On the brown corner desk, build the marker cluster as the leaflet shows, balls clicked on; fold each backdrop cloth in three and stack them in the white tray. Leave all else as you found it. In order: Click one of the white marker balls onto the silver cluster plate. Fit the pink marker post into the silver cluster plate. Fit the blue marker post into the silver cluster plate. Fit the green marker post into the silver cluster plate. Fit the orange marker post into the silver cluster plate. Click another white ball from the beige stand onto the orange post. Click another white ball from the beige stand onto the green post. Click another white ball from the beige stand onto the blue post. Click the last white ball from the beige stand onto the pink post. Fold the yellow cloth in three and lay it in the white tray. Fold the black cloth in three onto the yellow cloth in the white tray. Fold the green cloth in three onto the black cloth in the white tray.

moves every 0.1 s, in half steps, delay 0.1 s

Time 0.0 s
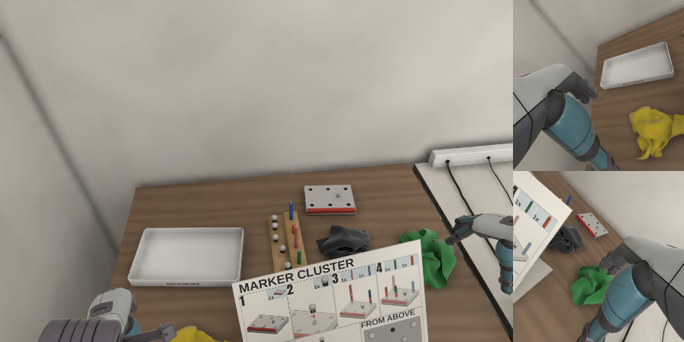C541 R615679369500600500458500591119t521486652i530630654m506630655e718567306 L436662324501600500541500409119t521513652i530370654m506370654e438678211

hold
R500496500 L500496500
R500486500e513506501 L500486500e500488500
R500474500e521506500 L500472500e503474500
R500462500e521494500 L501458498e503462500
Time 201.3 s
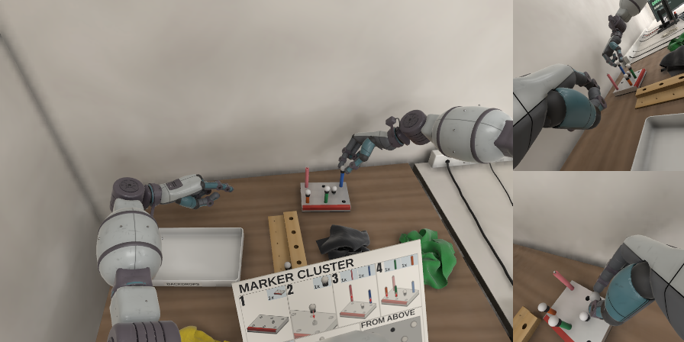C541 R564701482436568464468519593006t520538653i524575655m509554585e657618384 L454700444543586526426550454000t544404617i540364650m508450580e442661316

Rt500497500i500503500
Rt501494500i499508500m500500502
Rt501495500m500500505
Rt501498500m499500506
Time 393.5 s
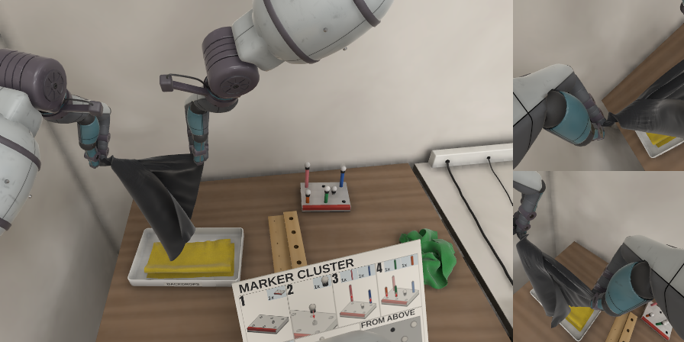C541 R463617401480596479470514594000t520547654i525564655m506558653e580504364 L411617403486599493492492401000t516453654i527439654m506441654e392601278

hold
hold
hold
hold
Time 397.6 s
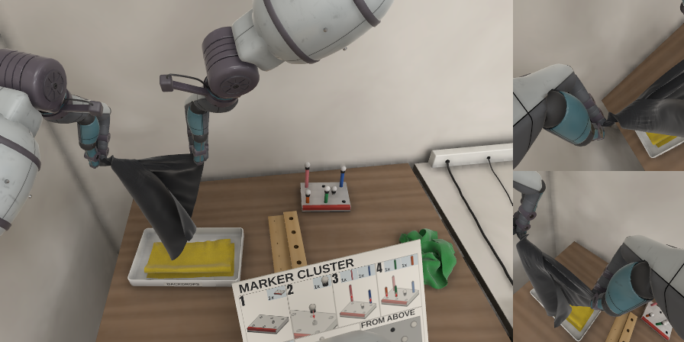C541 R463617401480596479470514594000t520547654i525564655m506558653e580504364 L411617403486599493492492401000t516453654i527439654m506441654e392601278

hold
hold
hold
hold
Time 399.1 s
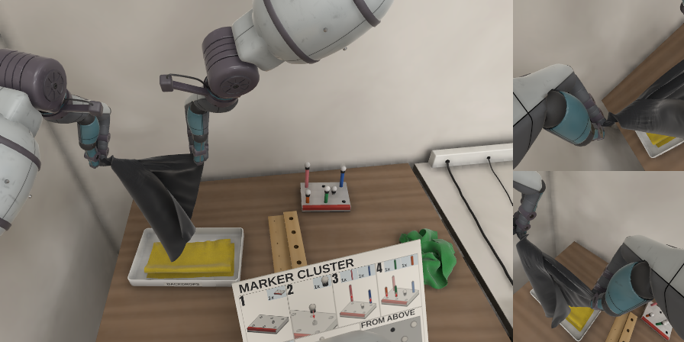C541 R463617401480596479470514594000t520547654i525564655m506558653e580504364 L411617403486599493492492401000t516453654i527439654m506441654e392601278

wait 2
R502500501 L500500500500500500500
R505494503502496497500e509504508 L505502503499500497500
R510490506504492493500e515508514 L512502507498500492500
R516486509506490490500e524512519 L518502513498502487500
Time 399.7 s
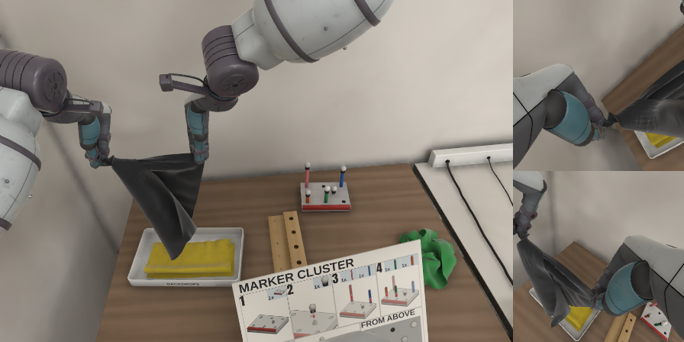C541 R463617401481596479470514594000t520547654i525564655m506558653e580505365 L411617403486599493493492401000t516453654i527439654m506441654e393601278

R519484511505490487500e523514520 L520506514500502484500e503504511
R518482513505488487500e527520525 L524506514499502481500
R516476512506486485500e525520524 L526500515499500481500
R521480512508486482500e523526528 L532506517499500478500
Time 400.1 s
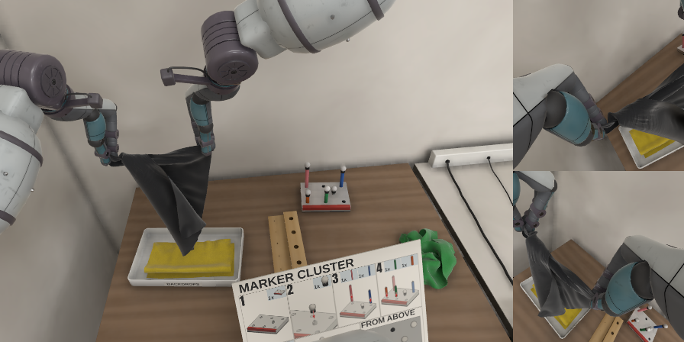C541 R468613404491598483463513592000t520547654i525563655m506558653e585507368 L417618406499600492491492401000t516453654i527439654m506441654e393602280

R520476514508484482500e523524525 L533504519499502478500
R522474518509484480500e521524524 L534504520498502476500
R523476516508482479500e517524522 L536506521499502474500
R525474517509482477500e509508508 L539508521499502474500
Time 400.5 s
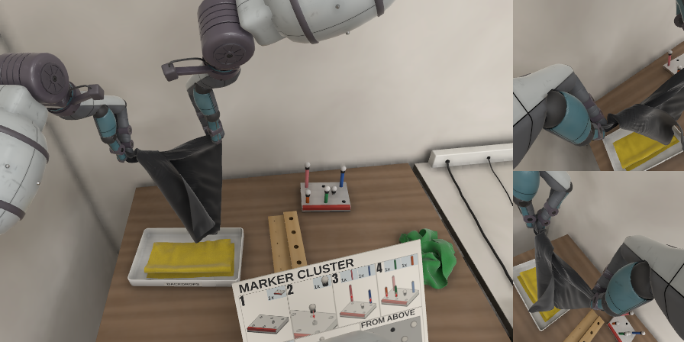C541 R473608407507599490454512588000t520547654i525563655m506558653e590512374 L424619410515598490489492401000t516453654i527439654m506440655e395605285

R525474517510482476500 L539508521497500473500
R523470516511480477500 L542504523498500471500
R524476514511480477500 L541506522498502471500
R525476517511480477500e504500500 L542506523498502471500
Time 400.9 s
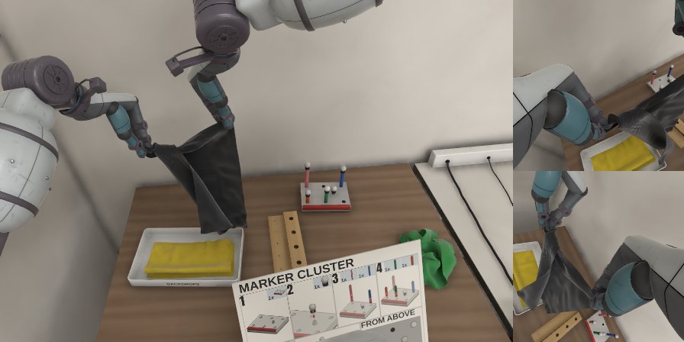C541 R479602411523597499445514582000t520547654i525563655m506558653e591512374 L434620414533594489486493401000t516453654i527439654m506440655e397609289

R525472517510480476500e503508506 L544504524498500471500
R526476520510480476500e503508506 L547508523498500471500
R526474520511480477500e500494496 L546506525498502471500
R525476517511482477500e494484487 L542504523498502471500
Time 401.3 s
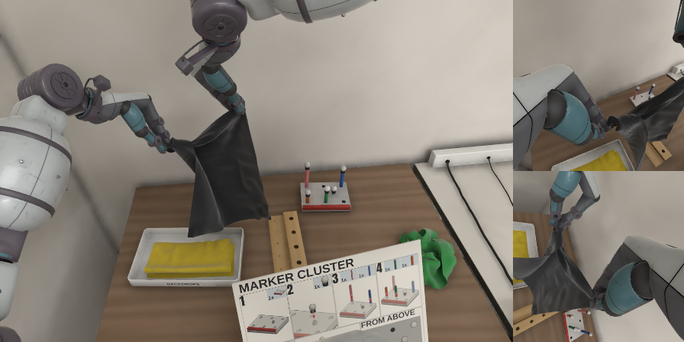C541 R485597416538592511436518575000t520547654i525563655m506558653e591513374 L444621419551585487484495401000t516453654i527439654m506440655e400615294

R522478513511482477500 L544508519497502473500
R522478513511482477500 L542506520499500474500
R522480513509482477500 L542506520499500474500
R521482515508484479500e503502502 L542506520499500474500
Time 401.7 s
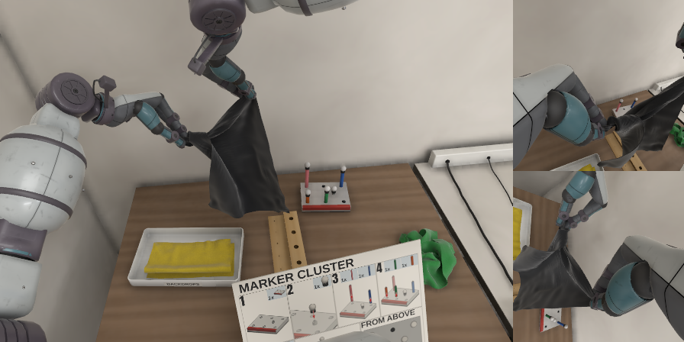C541 R489592419549584522431522568000t520547654i525563655m506558653e591509372 L452621423565575486482496402000t516453654i527439654m506440655e404620299

R520482517509484480500e507512511 L540504519498502476500
R520486514508484482500e508510510 L538504518499502478500
R518486513507486483500 L535502519499500478500
R516486509507488483500 L531506514499500481500
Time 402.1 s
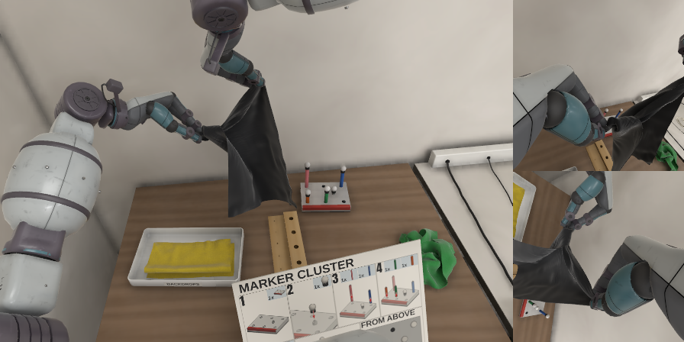C541 R495588423557574535426529561000t520547654i525563655m506558653e592510373 L462621427577561484481498402000t516453654i527439654m506440655e408626302

R512486507506490485500 L528500512500500484500
R510488506505490487500 L524502510499500486500e511512509
R509494508503492490500 L521504508498500487500
R508496507503496495500 L510502506500500493500
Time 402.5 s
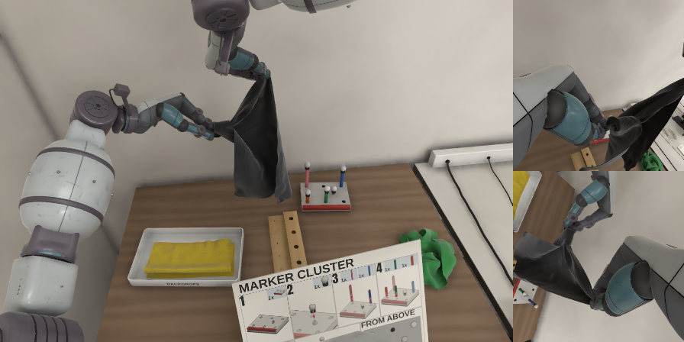C541 R497586424561567542425533557000t520547654i525563655m506558653e592509372 L467621429583553483481500402000t516453654i527439654m506440655e411631305

hold
hold
hold
hold
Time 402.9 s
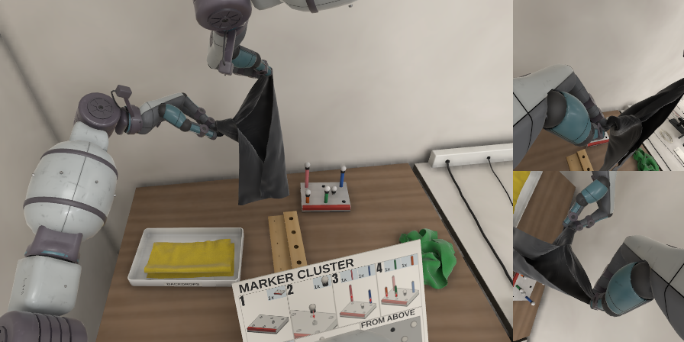C541 R498585425562565544425534556000t520547654i525563655m506558653e593508372 L469622430585550483481500402000t516453654i527439654m506440655e412632305

hold
R500500500
Lt507478492i502512495m501504497
Lt506494497i502496500m500491499
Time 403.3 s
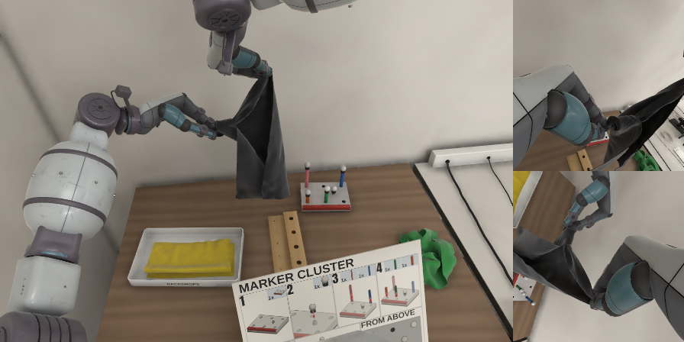C541 R498585425562565543425534556000t520547654i525563655m506558653e593508372 L469622430585550483481500402000t516453654i527439654m506440655e412632305

Lt505512499i502481500m500476502
Lt504518500i500477500m500482500
Lt503519501i500479500m500485500
Lt501509501i500491500
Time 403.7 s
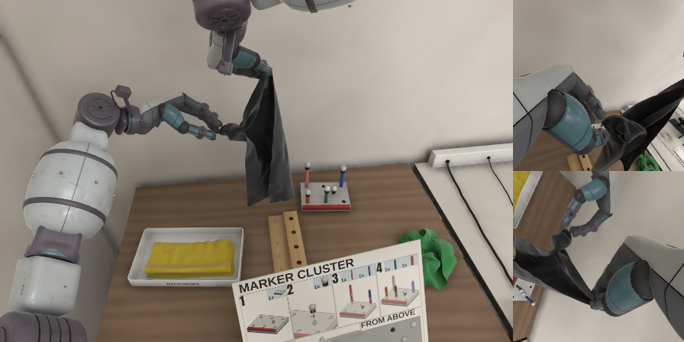C541 R498585425562565543425534556000t520547654i526563655m506558653e593508372 L468621430585550483481500402025t521465653i530420654m506419655e412632305

Lt500502500
Li500501500
hold
hold
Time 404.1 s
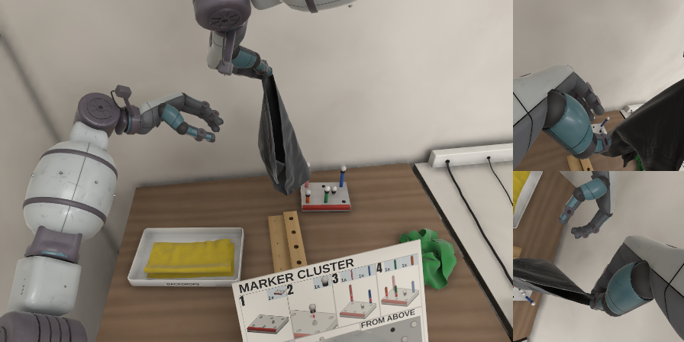C541 R498585425562565543425534556000t520547654i526563655m506558653e593508372 L469622430585550483481500402035t522470653i530415654m506414655e412632305

L495498501
L488498505499500497500
L474498508499500495500
L465500512498500492500
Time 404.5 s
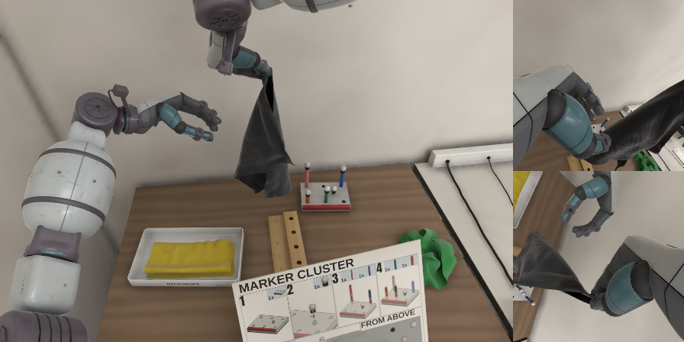C541 R498585425562565544425534556000t520547654i526563655m506558653e593508372 L467621431585549483480500402034t522470653i530415654m506414655e412631306

L457498514499500490500
L457498514499500490500
L462498513498500492500
L472498509497500494500
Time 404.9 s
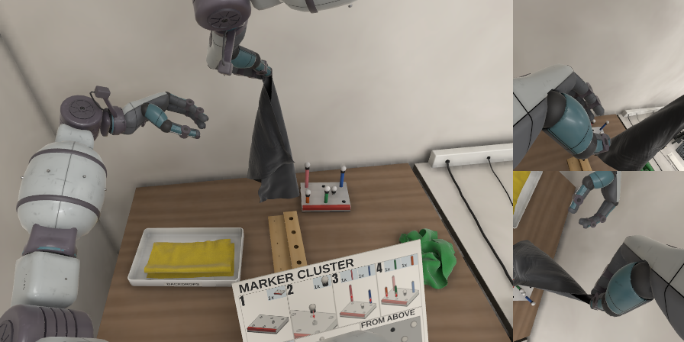C541 R498585425562565544425534556000t520547654i526563655m506558653e593508372 L459621433588544483481500402034t522470653i530415654m506414655e413632308

L483500506
hold
hold
hold
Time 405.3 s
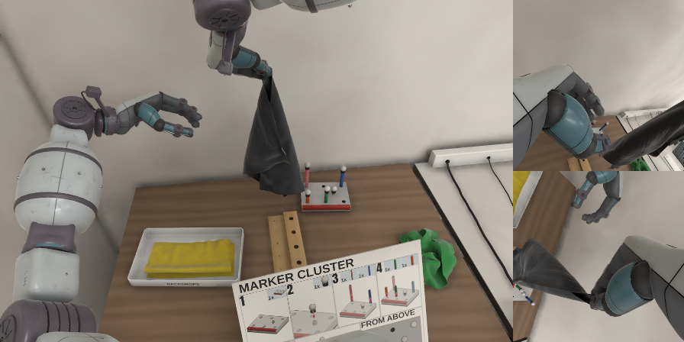C541 R498585425562565544425534556000t520547654i526563655m506558653e593508372 L455620434589541482480500402034t522470653i530415654m506414655e414631310

hold
hold
hold
hold
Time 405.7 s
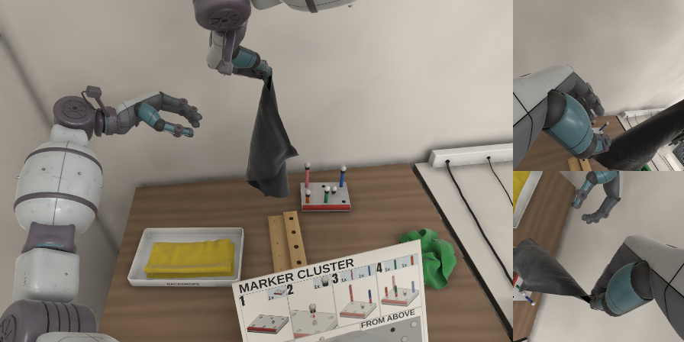C541 R498585425562565543425534556000t520547654i526563655m506558653e593508372 L455620434589541482481500402034t522470653i530415654m506414655e414631310

hold
hold
hold
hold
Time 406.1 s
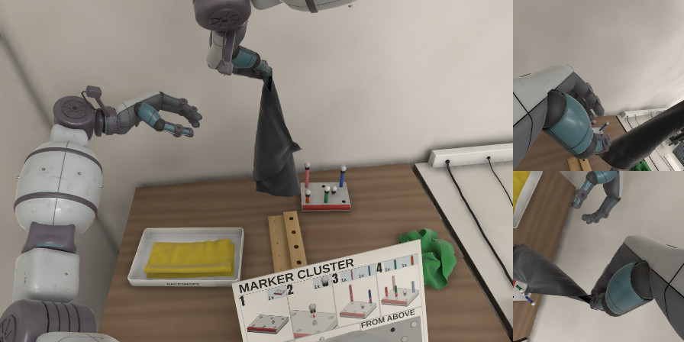C541 R498585425562565543425534556000t520547654i526563655m506558653e593508372 L455620434589541482481500402034t522470653i530415654m506414655e414631310

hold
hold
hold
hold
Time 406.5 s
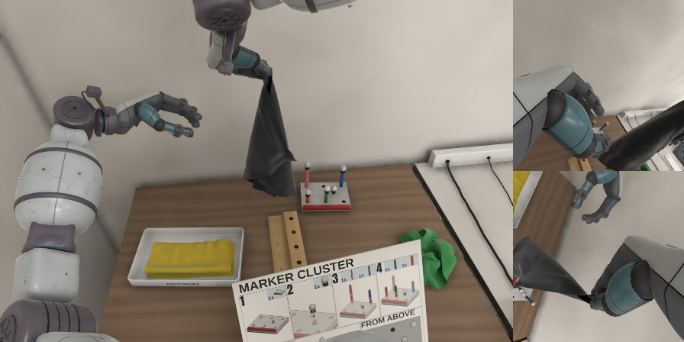C541 R498585425562565543425534556000t520547654i526563655m506558653e593508372 L455620434589541482481500402034t522470653i530415654m506414655e414631310

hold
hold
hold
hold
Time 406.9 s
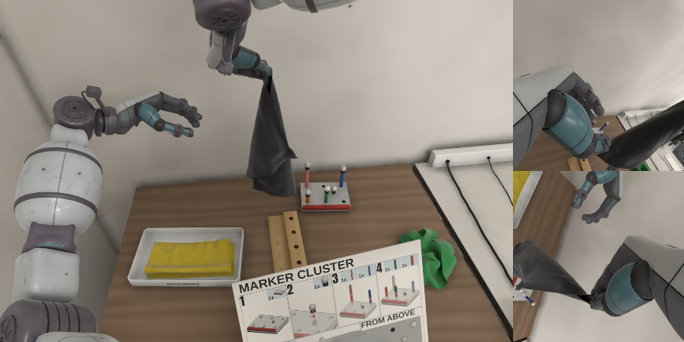C541 R498585425562565543425534556000t520547654i526563655m506558653e593508372 L455620434589541482481500402034t522470653i530415654m506414655e414631310

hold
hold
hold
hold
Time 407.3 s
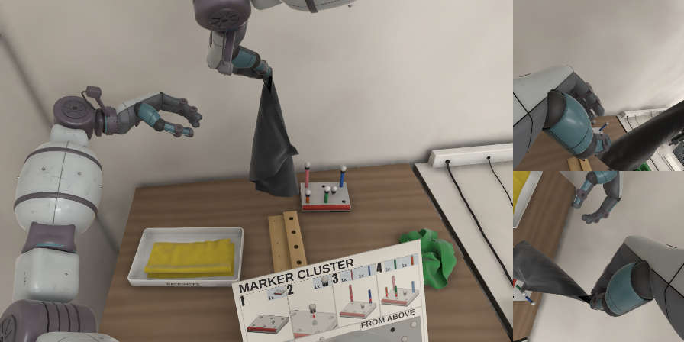C541 R498585425562565543425534556000t520547654i526563655m506558653e593508372 L455620434589541482481500402034t522470653i530415654m506414655e414631310

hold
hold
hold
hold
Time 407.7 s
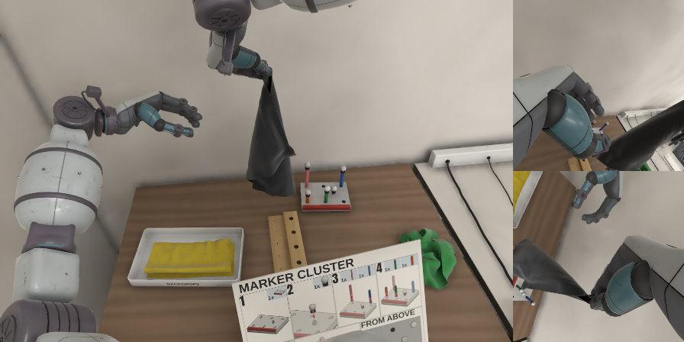C541 R498585425562565543425534556000t520547654i526563655m506558653e593508372 L455620434589541482481500402034t522470653i530415654m506414655e414631310

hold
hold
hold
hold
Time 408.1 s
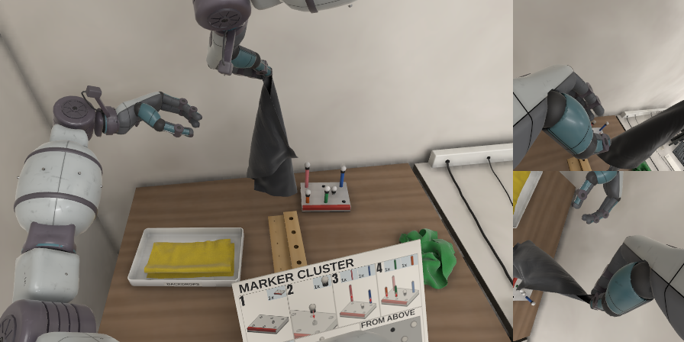C541 R498585425562565543425534556000t520547654i526563655m506558653e593508372 L455620434589541482481500402034t522470653i530415654m506414655e414631310

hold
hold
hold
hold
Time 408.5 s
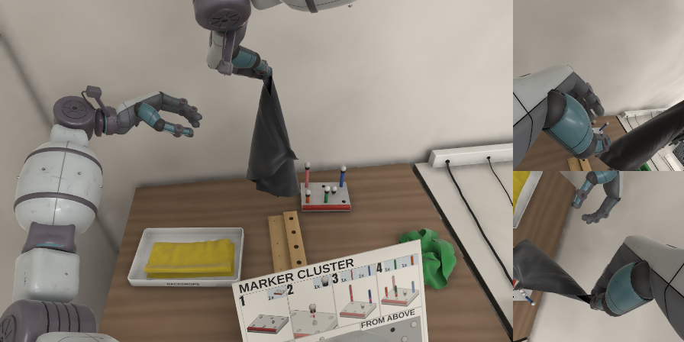C541 R498585425562565543425534556000t520547654i526563655m506558653e593508372 L455620434589541482481500402034t522470653i530415654m506414655e414631310

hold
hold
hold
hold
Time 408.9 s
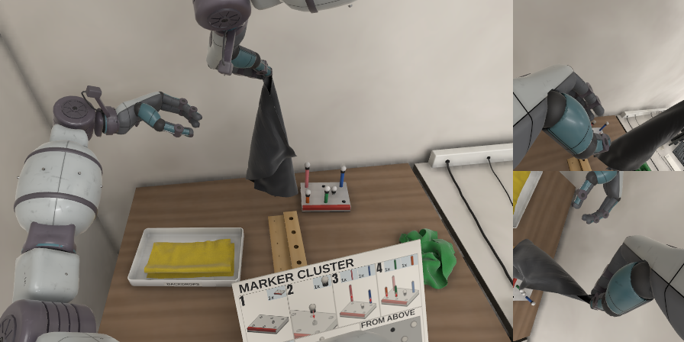C541 R498585425562565543425534556000t520547654i526563655m506558653e593508372 L455620434589541482481500402034t522470653i530415654m506414655e414631310

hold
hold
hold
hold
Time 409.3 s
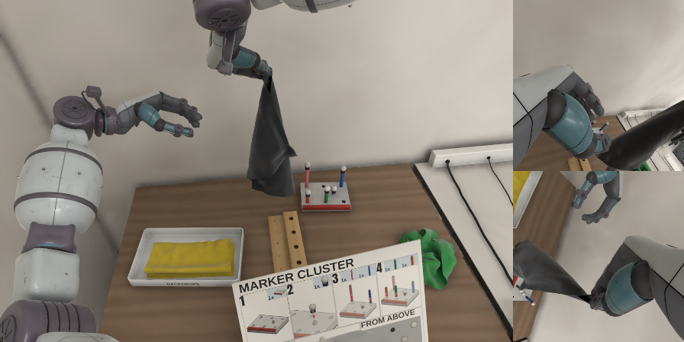C541 R498585425562565543425534556000t520547654i526563655m506558653e593508372 L455620434589541482481500402034t522470653i530415654m506414655e414631310

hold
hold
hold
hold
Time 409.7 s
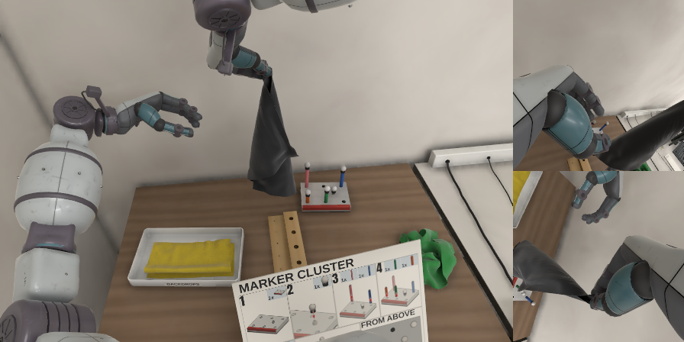C541 R498585425562565543425534556000t520547654i526563655m506558653e593508372 L455620434589541482481500402034t522470653i530415654m506414655e414631310

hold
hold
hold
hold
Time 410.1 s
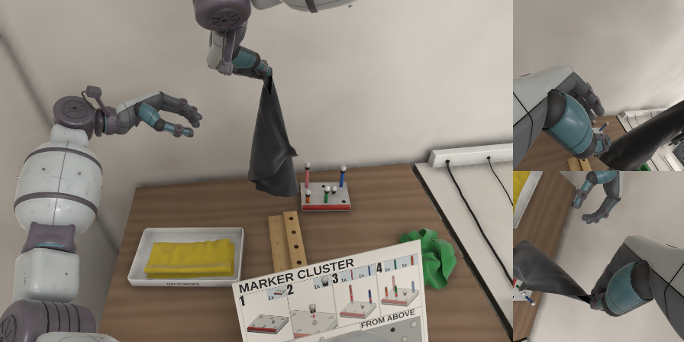C541 R498585425562565543425534556000t520547654i526563655m506558653e593508372 L455620434589541482481500402034t522470653i530415654m506414655e414631310

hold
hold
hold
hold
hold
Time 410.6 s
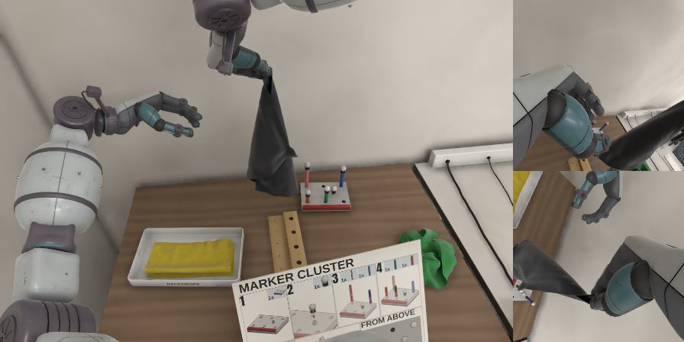C541 R498585425562565543425534556000t520547654i526563655m506558653e593508372 L455620434589541482481500402034t522470653i530415654m506414655e414631310

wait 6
R499498502501504503500 L498500499500498500500
R497498505503510506500 L497498498500496500500
R495498509506520513500e495512509 L496498495500494500500
R494498510507526516500e499524518 L495500492500492500500
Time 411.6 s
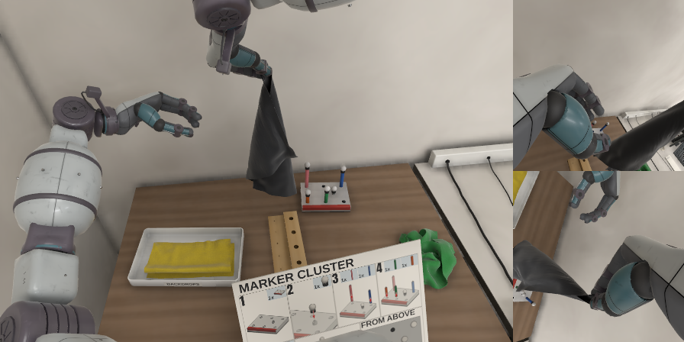C541 R498585426562566542426532559000t520547654i526563655m506558653e592508371 L455620434590541483482500402034t522470653i530415654m506414655e414631309

R495496513508528518500e500522516 L495502492502490501500
R496496514508526518500e492508505 L494502494500490500500
R496494511509526517500 L495498492500490500500
R495494509509528517500 L493496491500490500500
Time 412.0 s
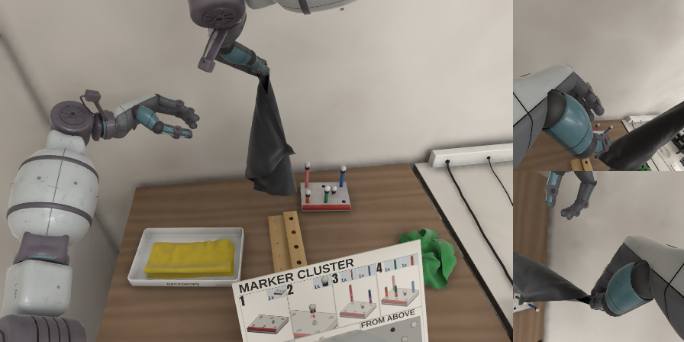C541 R497585428560572534435520573000t520547654i526563655m506558653e592512374 L454621433590541489488500401034t521470653i530415654m506414655e412632305

R494498510508528518500 L494502490499490502500
R495496513508528518500 L494500494501490503500
R496496514509528517500 L494500494502490501500
R497496512509528517500 L495500492500490500500
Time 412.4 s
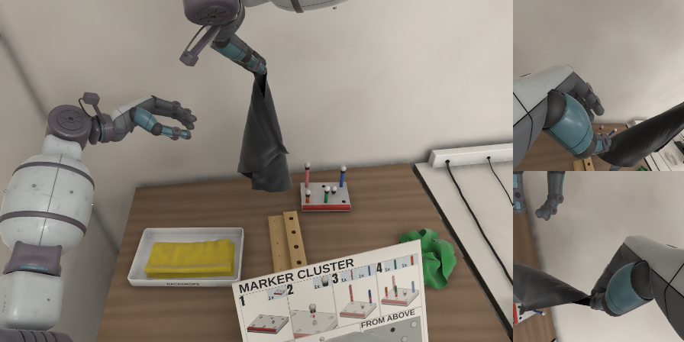C541 R496584429557578527447510584000t520547654i526563655m506558653e589512374 L453620432591542495494499400034t522470653i530415654m506414655e409632299

R497496510509526517500e485496494 L495500492500490500500
R497494510509526517500 L495498492500492500500
R497494510509528517500 L493500491499490502500
R497498512508528518500 L495502492499490502500
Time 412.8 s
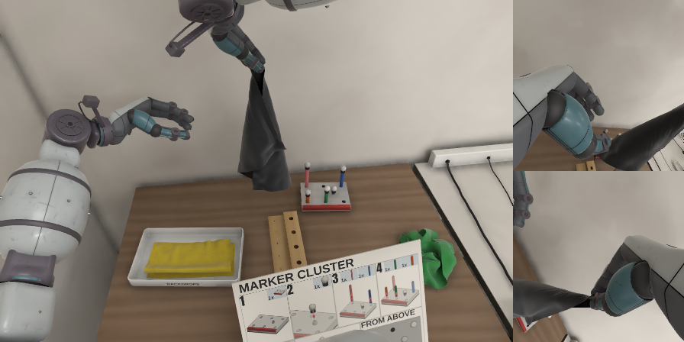C541 R495583432551584520467498594000t520547654i526563655m506558653e587512373 L452620431591542502502500400034t521470653i530415654m506414655e407632294

R496498514508528518500 L494500494500490500500
R497496512508528518500 L494500494500490500500
R497498510509526517500e488502497 L495500492500490500500
R497496510509526517500e487498495 L497498494502492501500e486490476
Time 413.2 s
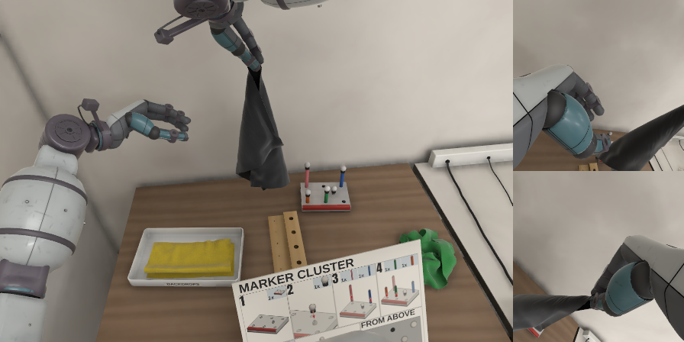C541 R494583434543589514488490599000t519547654i526563655m506558653e584514374 L450620430590543508509499400034t521470653i530415654m506414655e405632289

R495496509509528517500 L495500492501492503500e486488476
R497494510508528518500 L493496491501490503500
R498498511508528518500 L495502492500490500500
R498498511508528518500 L495500492500490500500
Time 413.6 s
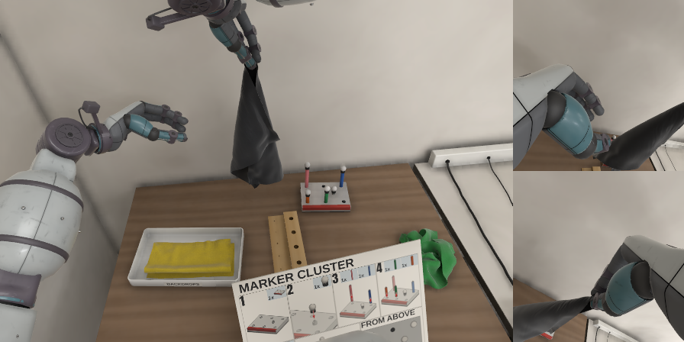C541 R492582436534593512509484598000t519547654i526563655m506558653e582514373 L449620428589544514516500401034t521470653i530415654m506414655e402630285

R497496510509528517500 L497500494500490500500
R497496510509528517500 L495500492499490502500
R497496510509528517500e486502496 L495500492499490502500
R497496510509526517500 L495498492500490500500
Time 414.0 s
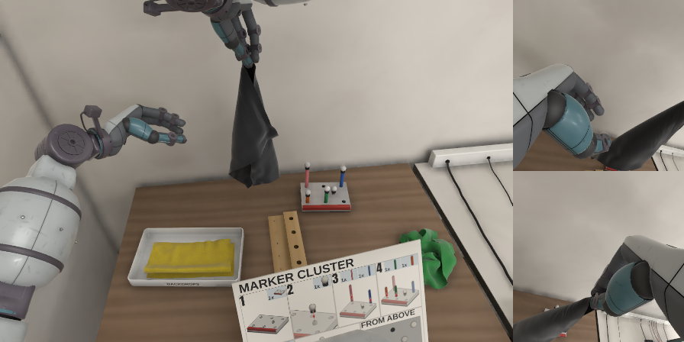C541 R492582438523597511531482593000t519547654i526563655m506558653e580516374 L449620427587545520523499403034t521470653i530415654m506414655e401628280

R497498510508526518500 L495500492500490500500
R497498510508528518500 L495500492500492500500
R498496511508528518500 L494498494502492501500
R498498511506528517500 L494500494501490503500
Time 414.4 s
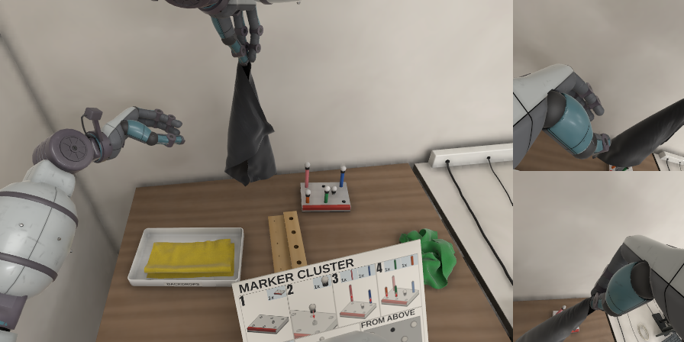C541 R490581440514598513548482586000t519547654i526563655m506558653e578517374 L448620426586545526529499404034t521470653i530415654m506414655e399626276

R498498508506528517500 L495500492499490502500
R496498507509528517500 L497500494500490500500
R496498507509528517500e495516509 L495500492500490500500
R498498508508528518500e498524515 L495500492499490502500
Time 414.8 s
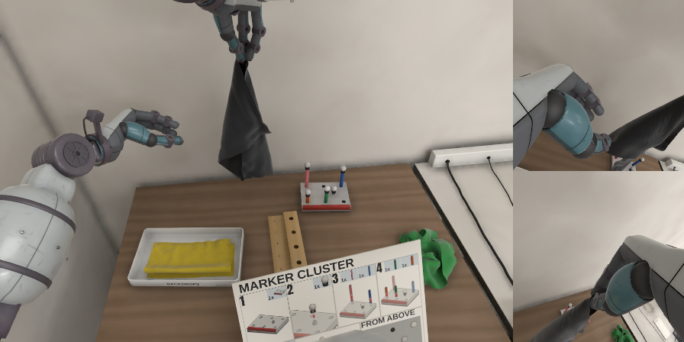C541 R489580442503599517569486571000t519547654i526562655m506558654e576519375 L446620425583546532536500407034t521470653i530415654m506414655e397624272

R497498510508528518500e496524514 L495500492499490502500
R497500510506528517500 L497502494499490502500
R497498510507528516500e492522509 L494500494500490500500
R496498507507526516500e495520509 L495498492502492501500
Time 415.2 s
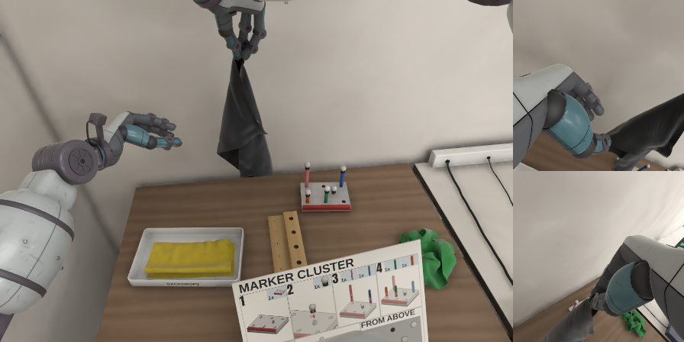C541 R488580444494597522583493555000t519547654i526562654m506558654e576524377 L445620424580547538543500410034t521470653i530415654m506414655e396621268

R497500505506522513500e499520509 L496500495500492500500
R498500503506516510500 L498500496
R499504502501508505500 L501506498500498500500
R499496502501504503500
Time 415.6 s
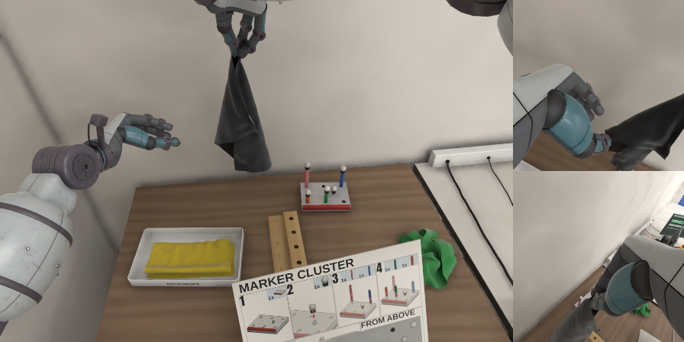C541 R488580446489595528591499541000t519547654i526562654m506558654e575528379 L444621423578547542548499412034t521470653i530415654m506414655e395619265

hold
R500502500500500500500 L501502498
hold
hold
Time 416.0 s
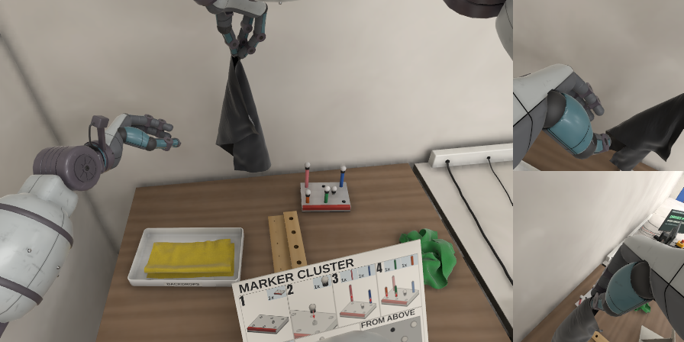C541 R488580446488595528592500540000t519547654i526562654m506558654e575528379 L444620423578547543548500412034t521470653i530415654m506414655e395619265

hold
hold
hold
hold
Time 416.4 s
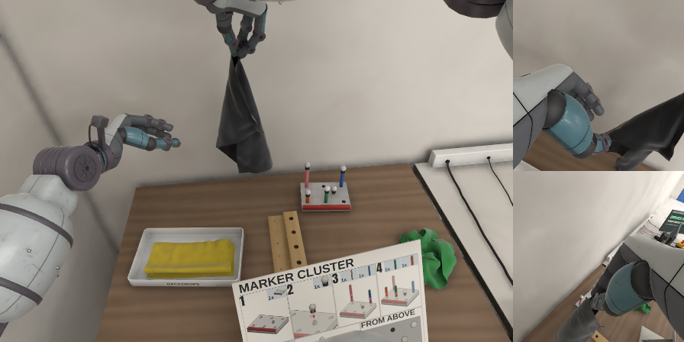C541 R487580446488595528592500540000t519547654i526562654m506558654e575528379 L444620423578547543548500412034t521470653i530415654m506414655e395619265

hold
hold
hold
hold
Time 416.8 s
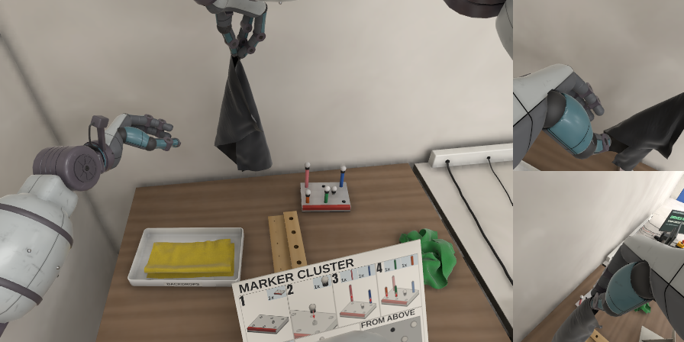C541 R487580446488595528592500540000t519547654i526562654m506558654e575528379 L444620423578547543548500412034t521470653i530415654m506414655e395619265

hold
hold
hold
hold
